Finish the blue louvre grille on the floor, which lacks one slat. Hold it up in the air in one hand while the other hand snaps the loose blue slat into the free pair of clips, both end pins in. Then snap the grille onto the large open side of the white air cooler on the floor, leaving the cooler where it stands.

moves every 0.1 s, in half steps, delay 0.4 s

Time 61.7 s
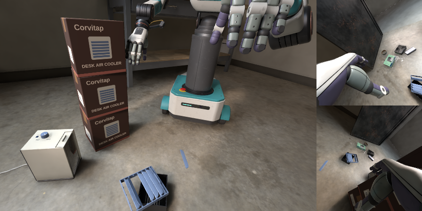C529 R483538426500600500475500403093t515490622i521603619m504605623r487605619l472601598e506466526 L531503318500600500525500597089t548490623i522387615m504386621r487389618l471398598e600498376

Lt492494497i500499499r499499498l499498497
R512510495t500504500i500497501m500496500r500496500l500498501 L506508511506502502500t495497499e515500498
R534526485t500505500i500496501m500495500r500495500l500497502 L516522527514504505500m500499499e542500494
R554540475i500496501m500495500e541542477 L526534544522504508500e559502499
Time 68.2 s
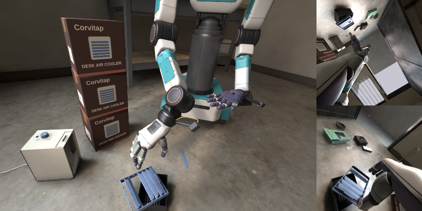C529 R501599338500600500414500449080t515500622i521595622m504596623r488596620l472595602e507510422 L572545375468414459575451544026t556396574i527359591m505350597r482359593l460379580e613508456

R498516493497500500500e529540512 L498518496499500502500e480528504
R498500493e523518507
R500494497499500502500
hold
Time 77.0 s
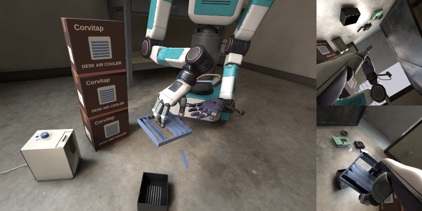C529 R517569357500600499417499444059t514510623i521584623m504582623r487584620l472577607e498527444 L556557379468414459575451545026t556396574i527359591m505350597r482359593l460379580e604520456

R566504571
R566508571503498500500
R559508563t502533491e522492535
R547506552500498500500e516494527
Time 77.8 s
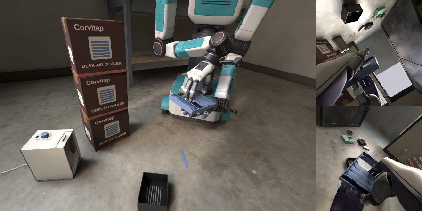C529 R545561388499600500418499442059t515510623i521584623m504582623r487584620l472577607e512526464 L550557380468414459575451544026t556396574i527359591m505350597r482359593l460379580e604520456

hold
Rm500490499
hold
hold
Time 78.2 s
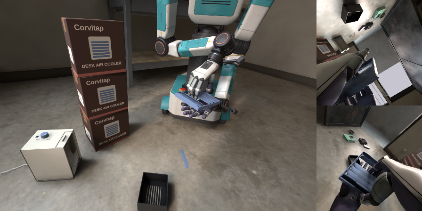C529 R550562393500600500419499442059t515510623i521584623m504582623r487584620l472577607e513525467 L550557380468414459575451544026t556396574i527359591m505350597r482359593l460379580e604520456

hold
hold
hold
Rr500495500
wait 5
Ri500478498
hold
R500504500498500499500
R497514500498498493500
R494524500499496489500
R497524500498496490500m501490498
R499518502t501523496i500486500m500493499r500497500
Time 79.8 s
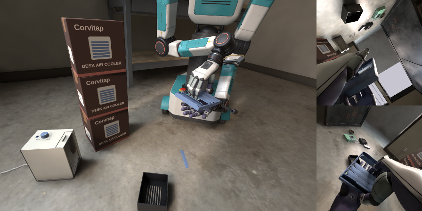C529 R550562393500600500419500442059t515510623i521584623m504582623r487584620l472577607e513525466 L550557380468414459575451544026t556396574i527359591m505350597r482359593l460379580e604520456

R500508500500500497500t500505500i500497500m500498500r500499500
R500502500t500499500i500501500m500501500r500501500
Rm500501500l500501500
Ri500501500m500501500r500502500l500502500
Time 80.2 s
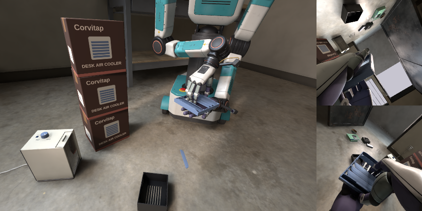C529 R549567393506600499420504440059t515510623i521584623m504582623r487584620l472577607e510525468 L550557380468414459575451544026t556396574i527359591m505350597r482359593l460379580e604520456

Rt500500499i500501500m500501500
Rt500497500i500504500m500504500r500504500l500504499
Rt500494499i500507499m500508499r500507500l500509498
Rt500495499i500505499m500509499l500509497
Rt500499499i500502500m500504500l500509497
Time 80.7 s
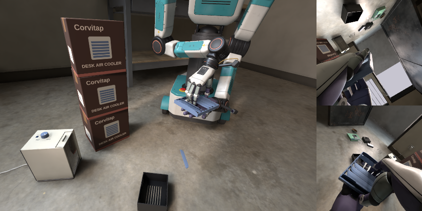C529 R549568393507600499420505440063t515507623i521586623m504584623r487585620l472578607e509525469 L550557380468414459575451544026t556396574i527359591m505350597r482358593l460379580e604520456

Ri500499500
Rt500502500
Rm500499500
hold
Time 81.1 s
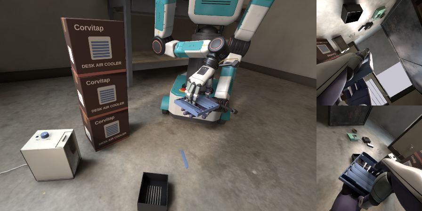C529 R549568393507600499420505440075t515502622i522592622m504591623r487591620l472586605e509525469 L550557380468414459575451545026t556396574i527359591m505350597r482358593l460379580e604520456

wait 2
R500476500
R500450500e504502495
R502440501r500499500e507504492
R500444500
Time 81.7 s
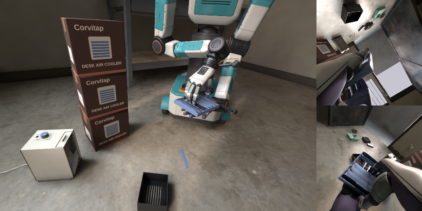C529 R549568393507600499420505440072t515504622i522591622m504591623r487592620l472591603e509525469 L550557380468414459575451545026t556396574i527359591m505350597r482358593l460379580e604520456

R500464500
hold
hold
hold
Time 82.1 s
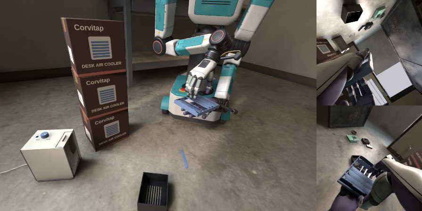C529 R549558393507600499420505440072t515504622i522591622m504591623r487592620l472591603e511525468 L550557380468414459575451545026t556396574i527359591m505350597r482358593l460379580e604520456

hold
Rt500499500i499502500m500495500r500499500
Rt500495501i497506499m500481497r500486499l500495502
Rt500490500i496510497m501463486r501465490l502475502
Rt500488500i495510497m502456473r503447470l507452489
Rm502467473r504456462l509450470
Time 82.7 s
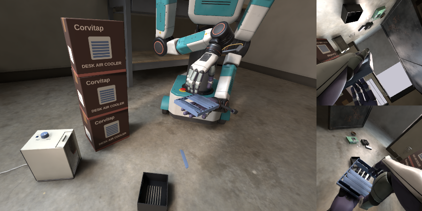C529 R549555393507600499420505440072t515504622i522591622m504591623r487592620l472591603e511525468 L550557380468414459575451544026t556396574i527359591m505350597r482358593l460379580e604520456

Rr503475470l506467468
Rm501494492l503488478
Rm500496492r500497494l502498493
R496498499t500501500i500499501r500499497l502499495 L504498501
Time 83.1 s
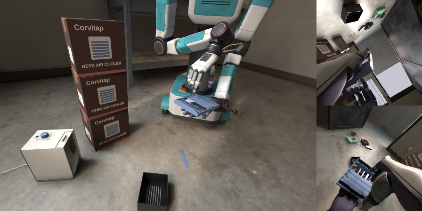C529 R549555393507600499420505440068t515495622i517600620m505556611r488557610l475566606e511525468 L550557380468414459575451544026t556396574i527359591m505350597r482358593l460379580e604520456

R471494493501504498500t500505500i500496501 L527498494e529502494
R443490490501510496500 L553500488e542502492
R418488484504514493500t500505500i500497501 L568500486e540500497
R411494480505516491500t500504500i500498501e471498506 L571500485e537500498
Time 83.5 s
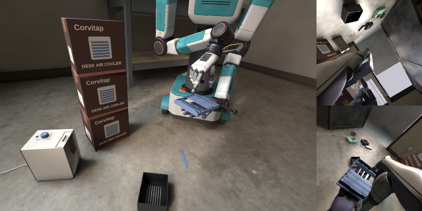C529 R549555393507600499420505440065t515490622i516603619m506538591r491532580l480533574e511525468 L550557380468414459575451544026t556396574i527359591m505350597r482358593l460379580e604520456

R435524477506522490500t500505500i500496501e498498506 L573500484e539500492
R470562479508526488500t500499501i500491502r500500499e518502500 L573498484
R503586481509526487500t500510502i500482503m500499497r500499496l501499497e532504491 L573498484
R524594484508526488500t500502500i500502500m501500500r500500499l501500500e542506486 L574500482
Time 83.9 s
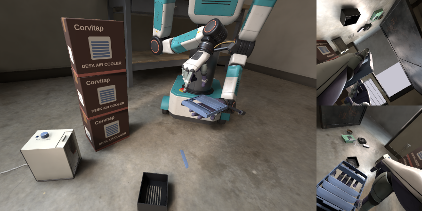C529 R538553390510599500417508445058t515495622i516599620m506536587r491531579l481532571e506525468 L560557378468414459575451544026t556396574i527359591m505350597r482358593l460379580e611520455

R534596485506524490500t500500499i500505499m500500501e546506481 L573500484499500502500
R534598485506524490500t500495499i500506499e544506477 L573500484
R534596485506522487500t500498499i500502499e525506466 L573498484
R535596488505520488500i500501500e498508453 L573500484
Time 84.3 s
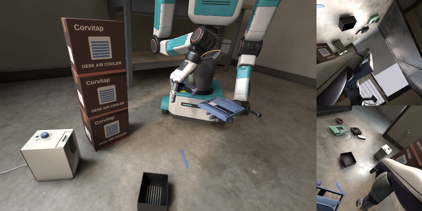C529 R531565386520598503410520462049t515499623i516590622m506536586r491531578l482532570e508525468 L576557374468415459575451544026t556396574i527359591m505350597r482358593l460379580e620520454

R532598491504516493500e487510448 L567500484
R529598494502510494500e494508449 L562500487
R528596495e510504455 L546498490e509500489
R527590497e524502457 L532498494e495504496
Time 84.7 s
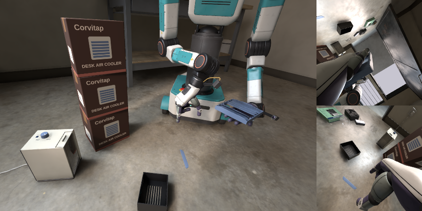C529 R539586383529596504407530480051t515499622i516593621m506536587r491531578l482532570e517526462 L593557371468414460575451544026t556396574i527359591m505350597r482358593l460379580e628520450

R524578497500500500500e520502456 L515500498
R518564497e505500451
R514548499e496500454
R508534499e495500463
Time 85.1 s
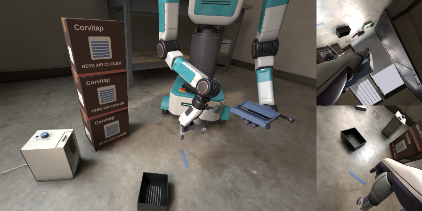C529 R546608381534594504407534489051t515500622i516595621m506536587r491532578l482532570e516528451 L606557368468414460575451544026t556396574i527359591m505350597r482358593l460379580e634519446

R503518500e496500480
L500498500
hold
hold
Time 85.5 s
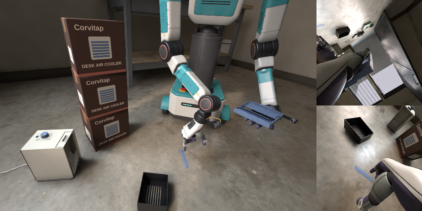C529 R550623380533594504406534489051t515500622i516595621m506536587r491532578l482532570e519528441 L608557367468414460575451545026t556396574i527359591m505350597r482358593l460379580e633520446

R503520503e503498481
R506540502501500498500e507496461
R503540500e510494461
R500528500e508496473
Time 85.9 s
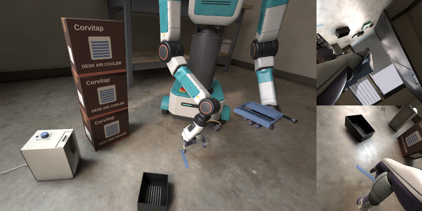C529 R550626380534594504407534489051t515500622i516595621m506536587r491532578l482532570e518528438 L608557367469414460575452545026t556396574i527359591m505350597r482358593l460379580e633520446

R500514500
hold
hold
hold
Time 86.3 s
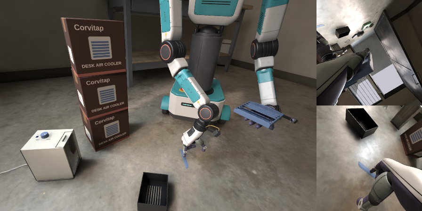C529 R551633381534594504407534489051t515500622i516595621m506536587r491532578l482532570e520527432 L608557367468414460575451545026t556396574i527359591m505350597r482358593l460379580e633520446

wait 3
R500502500
hold
hold
R500500503
hold
R493500508
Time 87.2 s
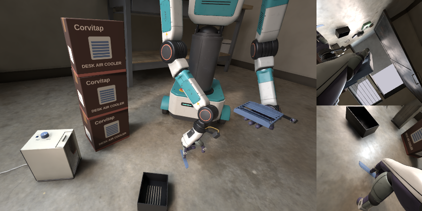C529 R551634380534594504407534489051t515500622i515595621m506536587r491532578l482532570e521527430 L608557367468414460575452545026t556396574i527359591m505350597r482358593l460379580e633520446

R480502520
R472504529i499500500
R471504530
R471504533
R471506533
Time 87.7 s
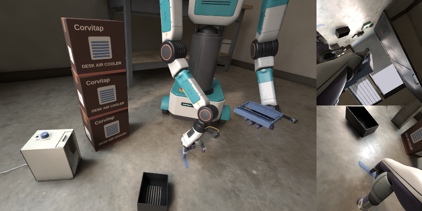C529 R551634381534594504407534489051t515500622i516595621m506536587r491532578l482532570e520527431 L608557367468414460575452545026t556396574i527359591m505350597r482358593l460379580e633520446

R470508535
R468508536
R470510537i499505499
R472510532i499506498
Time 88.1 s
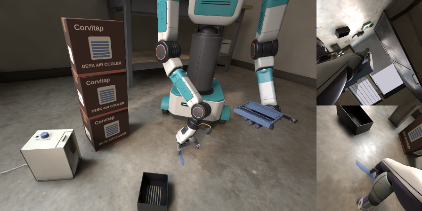C529 R545635387534594504407534489050t515500622i515594621m506536587r491532578l482532570e514528438 L608557367468414460575452545026t556396574i527359591m505350597r482358593l460379580e633520446

R479510527i498508498
R487510518i497510497
Ri497511497
Ri497512497
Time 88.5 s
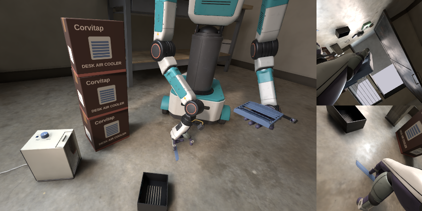C529 R538635394533594503407534488048t515500622i517589622m506536587r491532578l482532570e507528446 L608557367469414460575452545026t556396574i527359591m505350597r482358593l460379580e633520446

Ri497512496
R496504507i497512496
R493486508503500500500i497512496
R490472502502500504500t500502500i500498499
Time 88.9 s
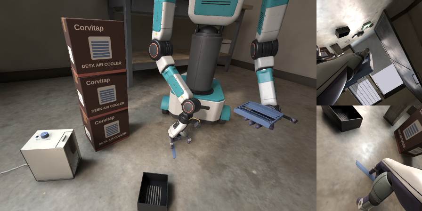C529 R536635396533594503406533488048t515500622i516590622m506536587r491532578l482532570e506528447 L608557367469414460575452545026t556396574i527359591m505350597r482358593l460379580e633520446

R487478497499502510500t500505499i502490501
R484494500500502516500t500509493i502492502
R483502501498500517500t500511487i501495501
R483504498497500519500t500510487i500494495
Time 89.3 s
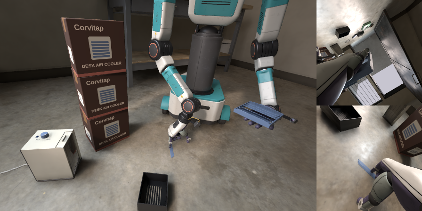C529 R535633397532595504406532488054t515500622i513602619m506536587r491532578l482532570e504528449 L608557367468414460575452545026t556396574i527359591m505350597r482358593l460379580e633520446

R480504498498500520500t501510490i500491489
R480504498498500520500t501509494i501490485
R482504500498500520500t501510496i501490489
R482504503497500519500t501504498i502490494
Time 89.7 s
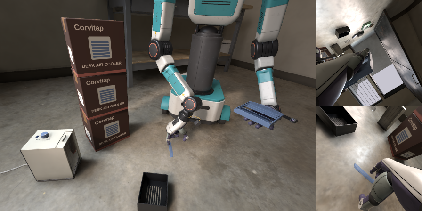C529 R532632397523597503403523489040t516509616i515592621m506536587r491532578l482532570e506528449 L608557367468414460575452545026t556396574i527359591m505350597r482358593l460379580e633520446

R486502501498500514500t501504499i502490498
R490502499499500510500t500502499i500499499
R493502499500500506500t500508498i500496498m500499497r500499498l501500498
R497500500t499500500i500498500m501500500r500499500l501500500
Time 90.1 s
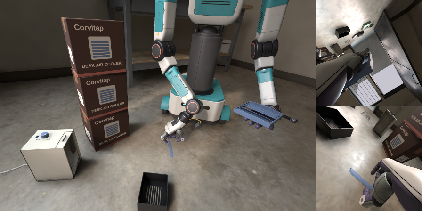C529 R527633397508600502401508488022t517521605i516580607m506536587r491532578l482532570e510528446 L608557367468414460575452545026t556396574i527359591m505350597r482358593l460379580e633520446

Rt500499500i500497499
Rt501505498i502491497m500499498r500500498l501500499
Rt501500500i500499500m499500501r500501500l500501501
Rt501504499i501495499m500500499r500500499l501500500
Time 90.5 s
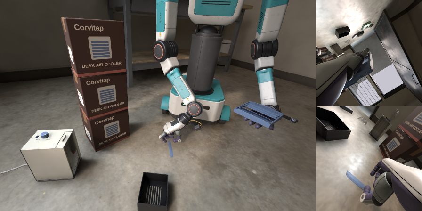C529 R524633397499600501401500488014t517526604i517573605m506536587r491531578l482532570e512528444 L608557367468414460575452545026t556396574i527359591m505350597r482358593l460379580e633520446

R501504498499502502500t500497501i499503502m500501502r500500501l500501502
R504520493499506502500m500501501
R506530490499508502500e535496451
R507532492499506502500e536492444
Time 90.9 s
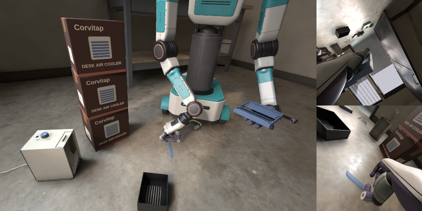C529 R524633397499600501401499488006t518529603i518566603m506535585r491531577l482532569e512528444 L608557367468414460575452545026t556396574i527359591m505350597r482358593l460379580e633520446

R502530494499504502500e535490445
R500522497l501500500e530490457
R498514499e522492472
Re512494486
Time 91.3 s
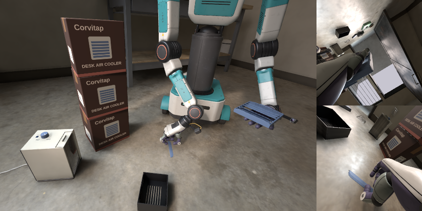C529 R525637396498600500400498492011t518527603i517569605m506536587r491531578l481533571e517528438 L608557367468414460575452545026t556396574i527359591m505350597r482358593l460379580e633520446

hold
hold
hold
hold
